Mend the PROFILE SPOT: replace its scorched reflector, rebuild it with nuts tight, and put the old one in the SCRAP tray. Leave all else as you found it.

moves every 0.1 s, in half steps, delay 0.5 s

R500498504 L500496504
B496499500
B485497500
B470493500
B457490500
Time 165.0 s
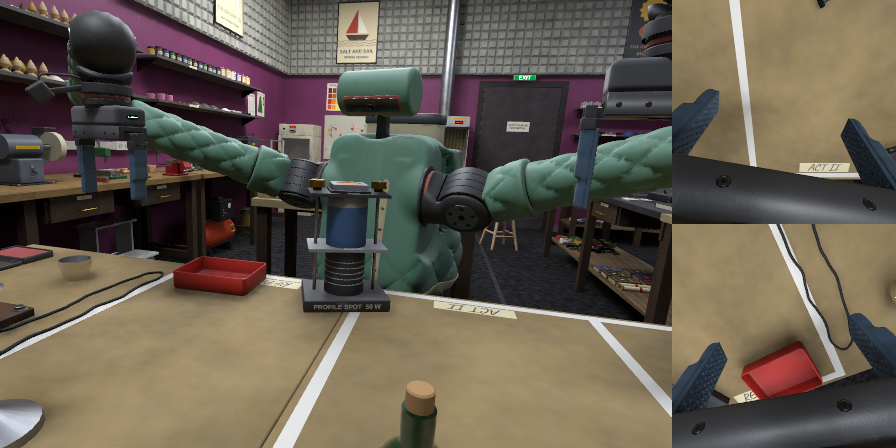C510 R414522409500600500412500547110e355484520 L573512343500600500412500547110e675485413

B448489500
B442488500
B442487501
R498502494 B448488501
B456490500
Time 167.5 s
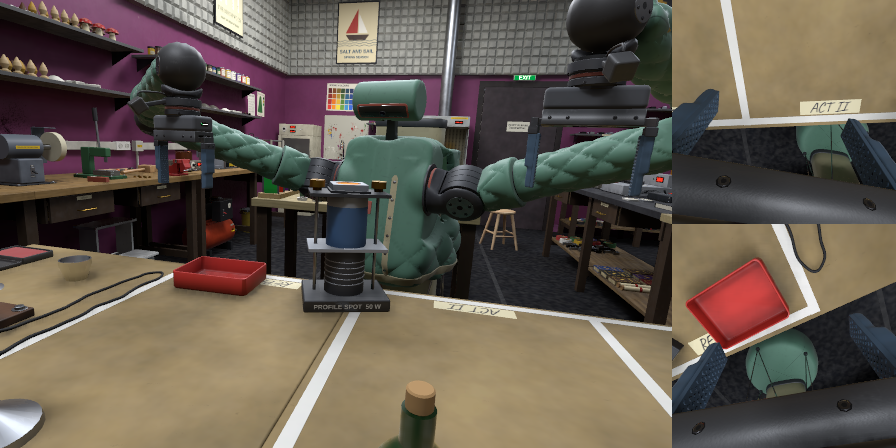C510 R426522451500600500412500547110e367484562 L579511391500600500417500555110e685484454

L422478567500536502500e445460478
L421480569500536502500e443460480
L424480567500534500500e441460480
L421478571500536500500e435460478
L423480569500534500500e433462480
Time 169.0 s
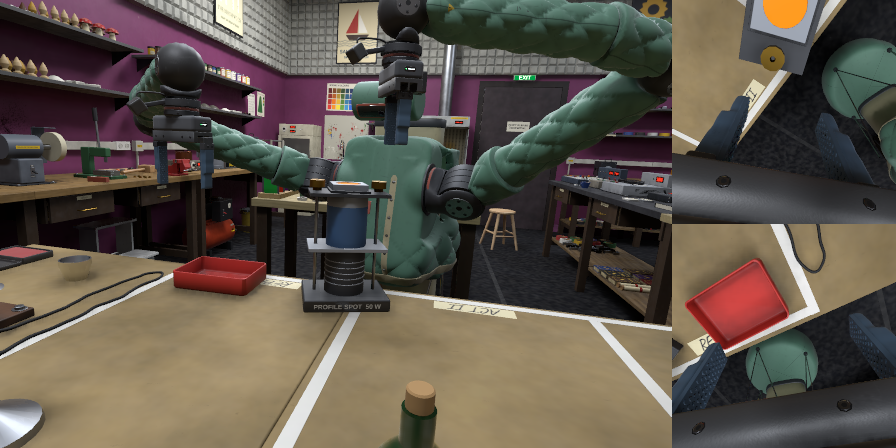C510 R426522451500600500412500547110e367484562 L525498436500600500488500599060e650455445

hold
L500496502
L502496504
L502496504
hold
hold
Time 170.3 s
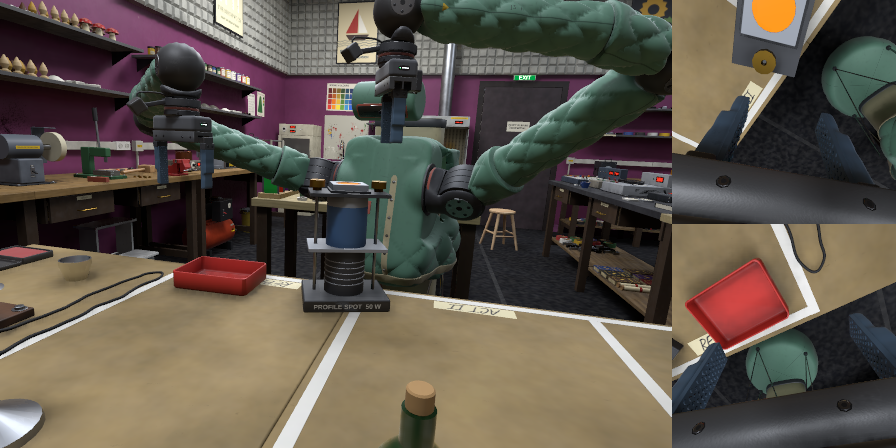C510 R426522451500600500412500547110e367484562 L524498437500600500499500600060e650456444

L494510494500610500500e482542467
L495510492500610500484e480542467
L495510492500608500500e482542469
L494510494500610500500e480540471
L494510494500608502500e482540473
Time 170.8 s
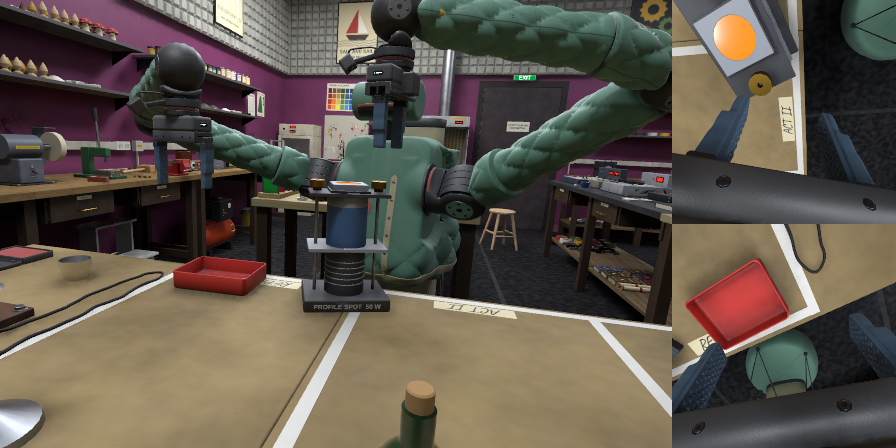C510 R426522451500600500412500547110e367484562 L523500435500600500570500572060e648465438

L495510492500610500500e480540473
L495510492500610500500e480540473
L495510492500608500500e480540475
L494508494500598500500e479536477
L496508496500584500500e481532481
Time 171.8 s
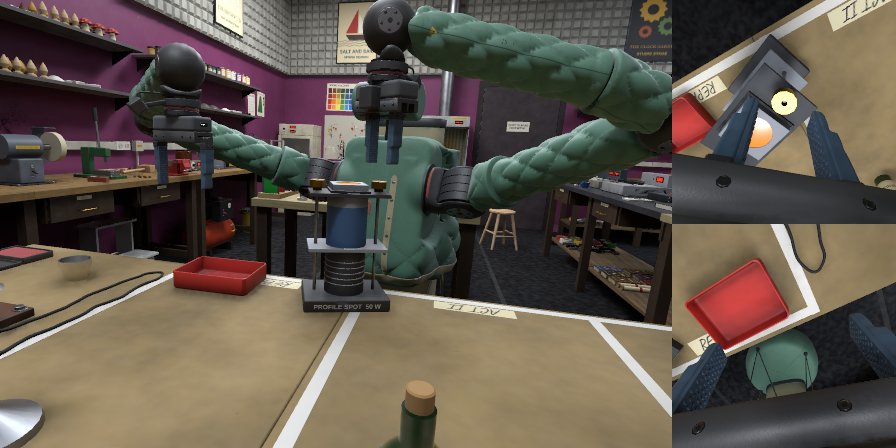C510 R426522451500600500412500547110e367484562 L520507430500600500545500411044e642483426

hold
L500514504
L502532504498500500500
L502536502
L502526502
L500512502
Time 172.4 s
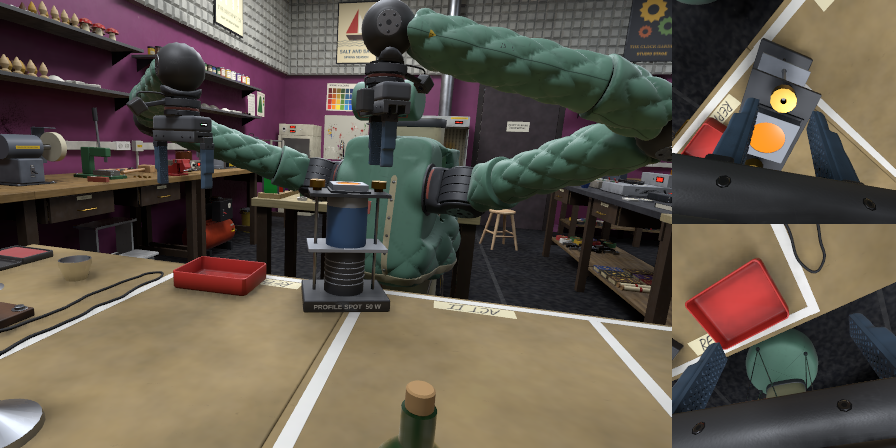C510 R426522451500600500412500547110e367484562 L519508429500600501526501404044e641484425

hold
hold
L500496502500500500460
L502496502500500500460
L502498502500500500460
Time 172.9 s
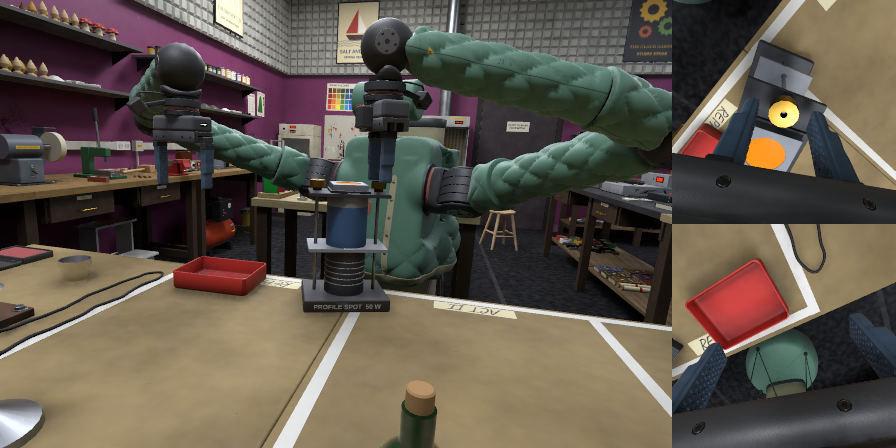C510 R426522451500600500412500547110e367484562 L520515429500600500526500404044e642488424

L502498502
hold
hold
L502498502500456500500e496486504
L502498502500412500500
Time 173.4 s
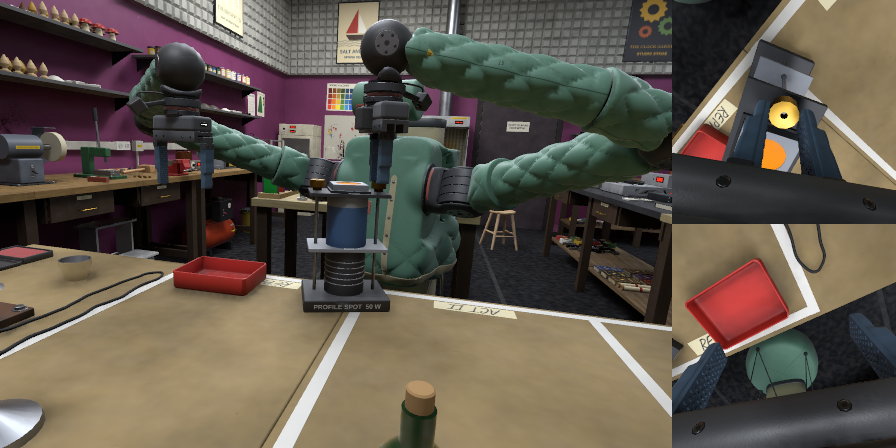C510 R426522451500600500412500547110e367484562 L519515429500600500526500404025e642488424

L500496502500394500500e499478508
L500496502500392500500
L500496502498390500500e497474510
L500496502498390500500
L500496502500390500500e497472510
L500496502500394500500
L500496502498394500500e495472510
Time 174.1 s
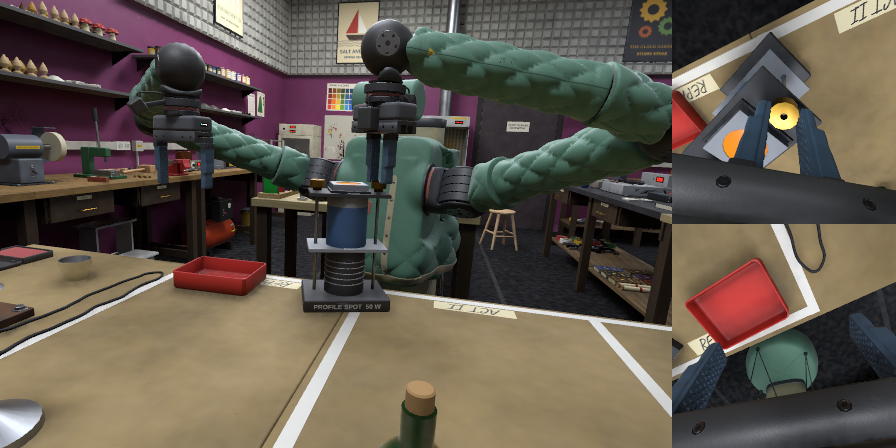C510 R426522451500600500412500547110e367484562 L520515429500600500581500442024e643483427

L500496502500392500500
L500496502500392500500e495472512
L500496502500392500500
L500496502500390500500e495468514
L500496502500394500500
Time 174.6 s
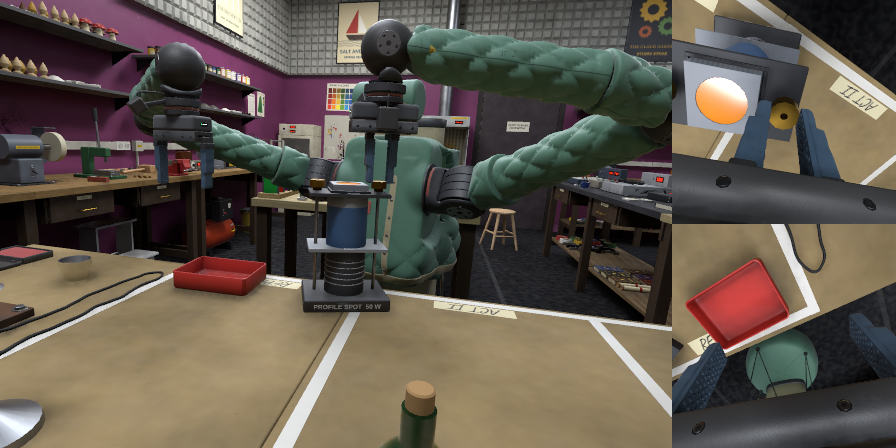C510 R426522451500600500412500547110e367484562 L520515429500600500596500528024e645475430

L500496502500392500500e493468516
L500496502500392500500
L500496502500392500500e491466517
L502496502500394500500
L500496502500390500500e489464517
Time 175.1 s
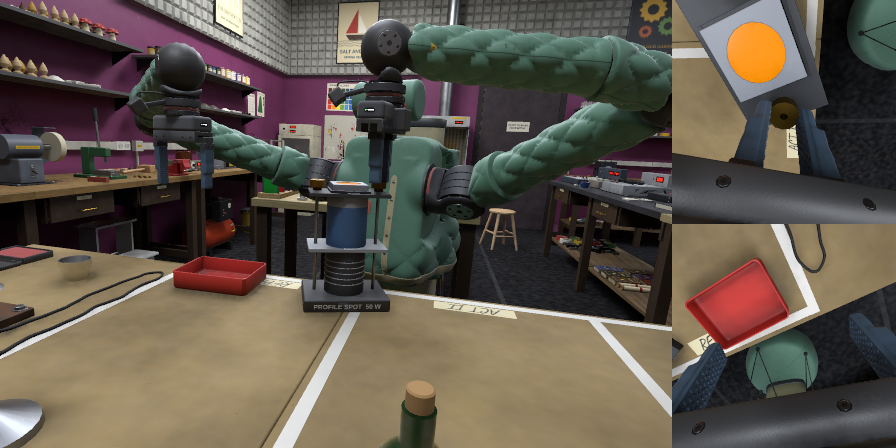C510 R426522451500600500412500547110e367483562 L519515429500600500530500595024e646467435

L500496502500394500500
L500496502500392500500e487460521
L500496502500392500500
L500496502498390500500e484458525
L500496502500392500500e482456527
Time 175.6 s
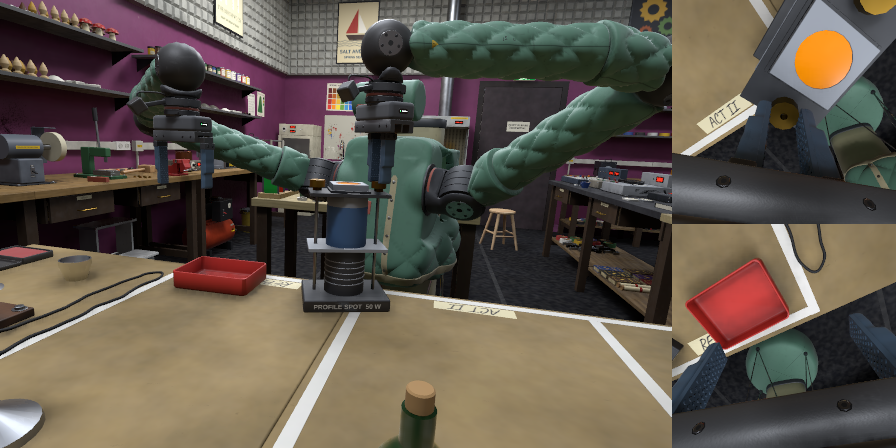C510 R426522451500600500412500547110e367484562 L519515429500600500431500572024e646458440

L500496502500394500500
L500496502500392500500e478454531
L500496502500394500500
L500496502498398500500e472452532
L500496502498438500500
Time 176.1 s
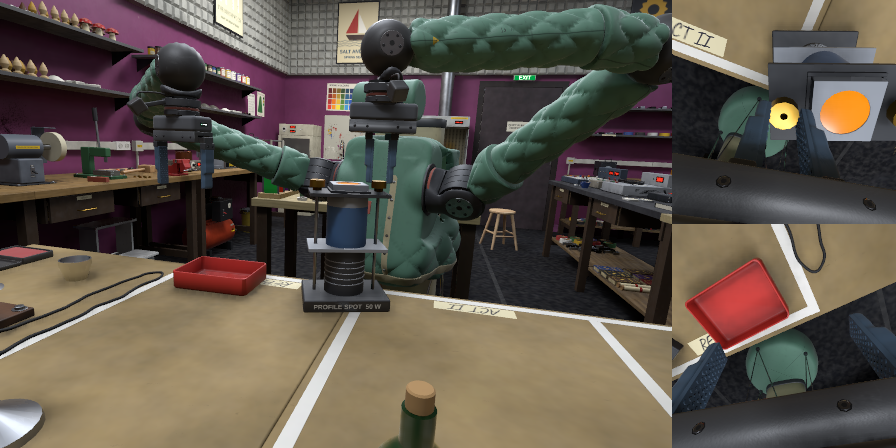C510 R426522451500600500412500547110e367484562 L520515429500600500400500491024e644447448

L500496502500476500500
hold
hold
L500498502500548500510e496526474
L500498502500594500509
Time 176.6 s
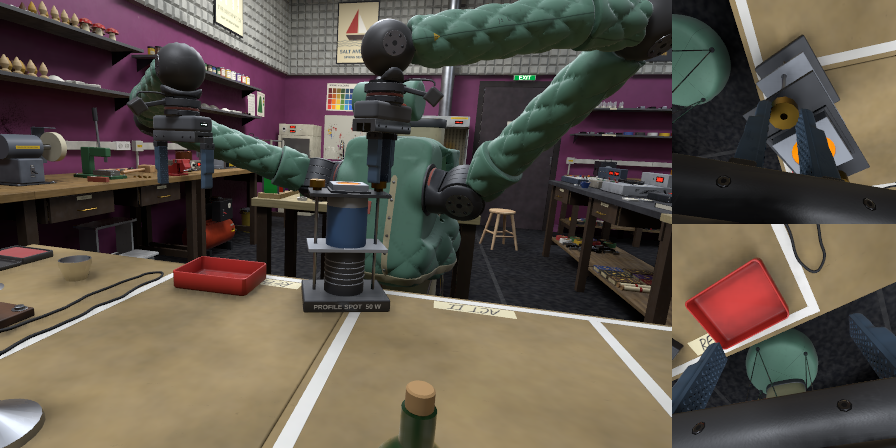C510 R426522451500600500412500547110e367483562 L520515429500600500449500414024e641436457

L500498502500618500500e505558446
L500498502500618500500
L502496504500620500500e501554454
L502498502500618500500
L502496502500616500500e496548462
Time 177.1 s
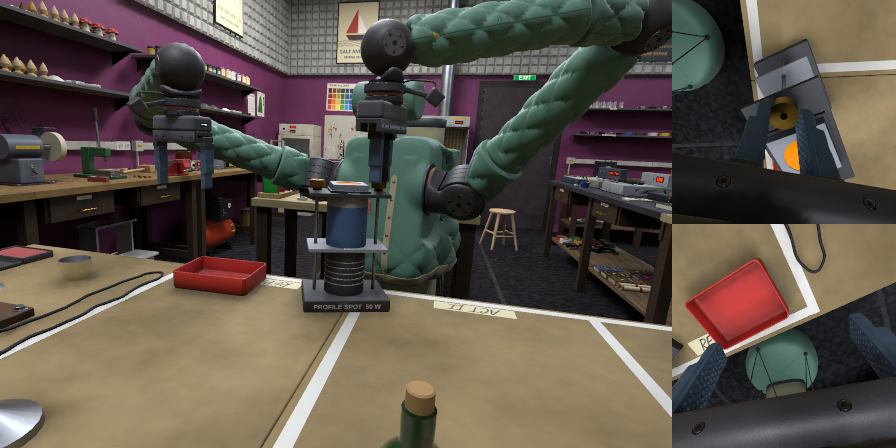C510 R426522451500600500412500547110e367484562 L520515429500600500433500425024e642440454

L502498502500616500500
L500498504500618500500e492544465
L500500502500618500500
L500496502500618498500e490540469
L502498502500614498500e490534473
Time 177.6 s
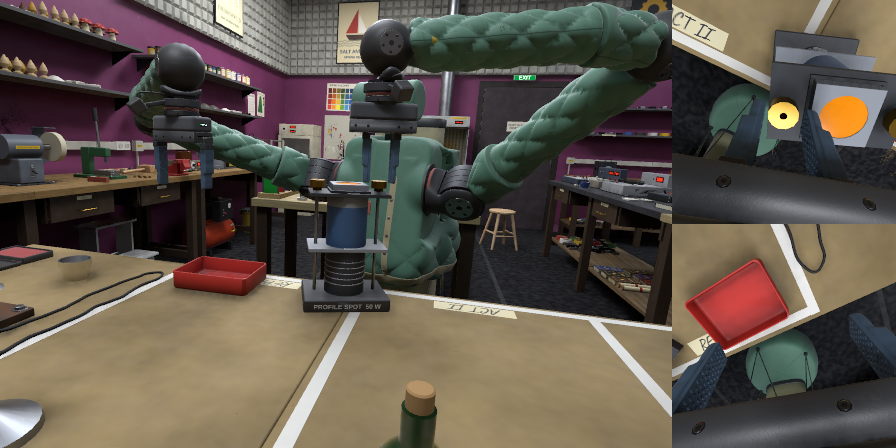C510 R426522451500600500412500547110e367484562 L519515429500600499402500522033e645454444

L502498502500616500500
L502498502500618500500e490540471
L502498502500614500500
L500496502500616500500e485534477
L500498502500618500500
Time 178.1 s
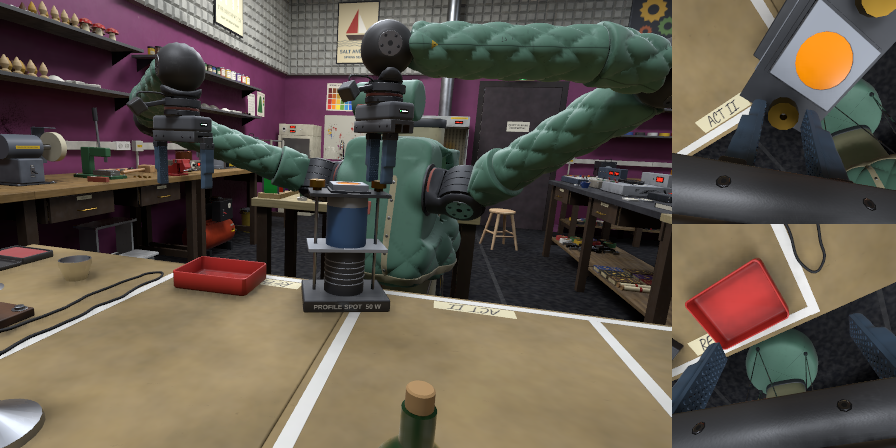C510 R426522451500600500412500547110e367484562 L519515429500600500471500596033e645464437

L500496504500618500500e485536477
L502498502500618500500e485534479
L500498502500618500500
L500498502500618500500e485534479
L500498502500616500500
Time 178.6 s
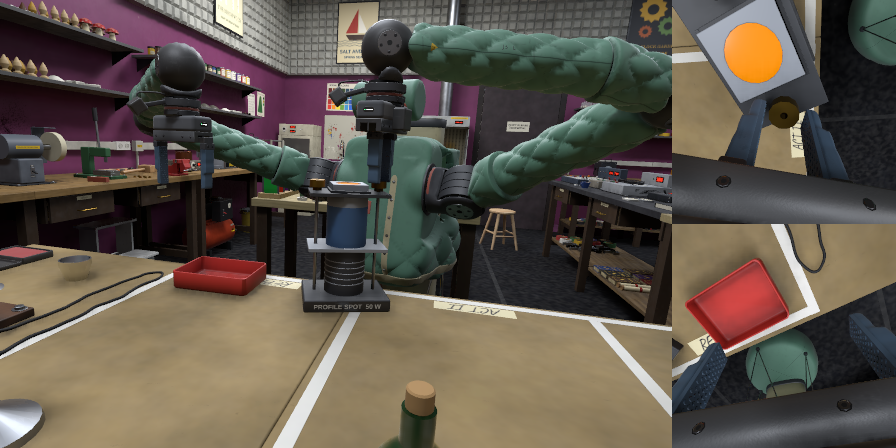C510 R426522451500600500412500547110e367484562 L520515429500600500569500572033e645473432

L502496502498616500500e487530483
L502498502500618500500
L500496504500616500500e485530483
L500500502500610500500
L500498502500568500500
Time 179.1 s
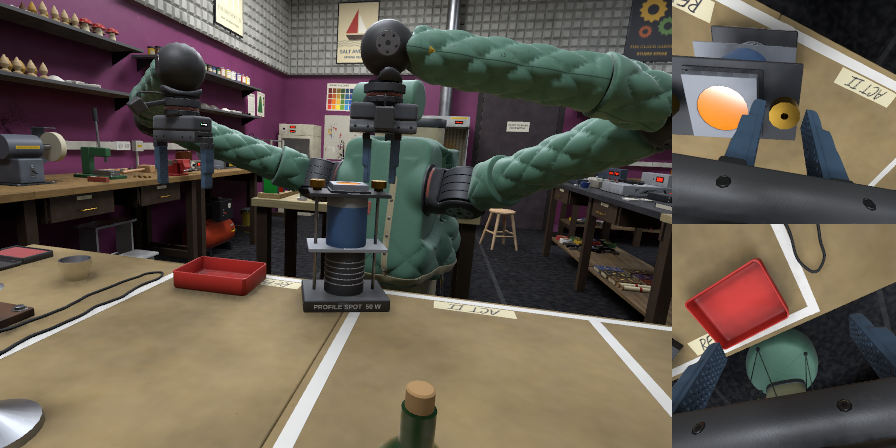C510 R426522451500600500412500547110e367484562 L519515429500600500594500465033e644481427

L502498502500518500488
L502496504500458500500e496490502
L502496504500410500500e499476508
L500496502500386500500
L500496502500384500500e497474510
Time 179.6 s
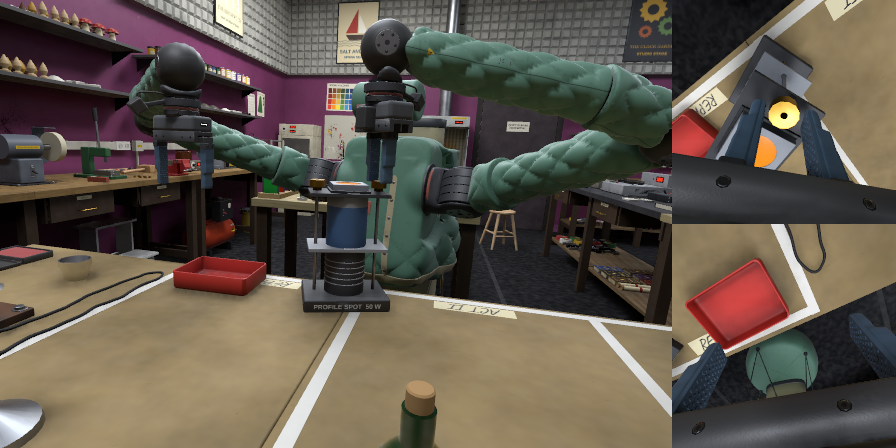C510 R426522451500600500412500547110e367484562 L519515429500600500530500405033e642489424

L500496502500382500500
L500496502500386500493e497472510
L500496502500386500504
L500496502498384500500e497470512
L500496502498382500500
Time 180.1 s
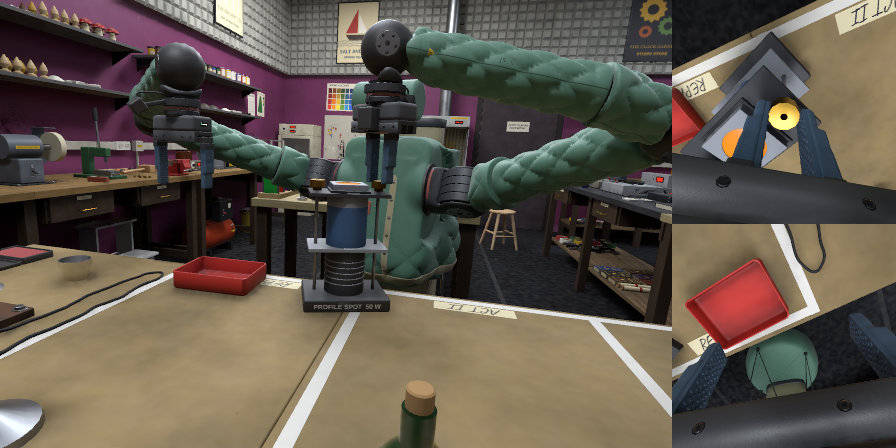C510 R426522451500600500412500547110e367484562 L520515429500600500585500447026e643483427

L500496502500382500500e495468514
L500496502500382500500
L500496502500382500500e495468514
L500496502500382500500
L500496502500384500500e493466516
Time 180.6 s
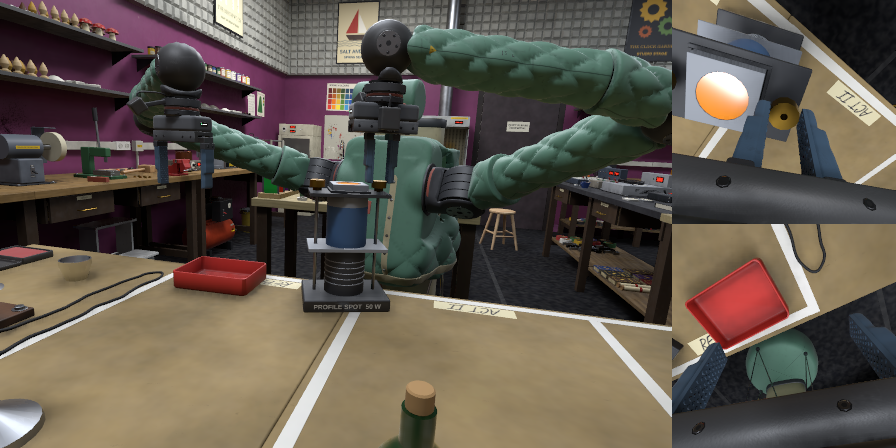C510 R426522451500600500412500547110e367484562 L519515429500600499588500547026e645475431

L500496502500382500500
L500496502500382500500e491462519
L502496502500384500500
L500496502498386500500e491462519
L500496502500384500500e487458521
